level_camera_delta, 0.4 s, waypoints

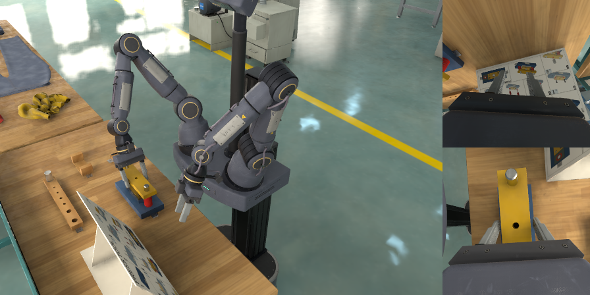R -316 993 1163, 28 89 -37, -80 0 -61, 70. L -115 906 899, -32 91 -28, 33 -17 -93, 46. Base. Camera 1087, 1 58 81, 100 -2 0

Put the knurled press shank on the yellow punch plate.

R497457500501495503500 L500500500 B500500500
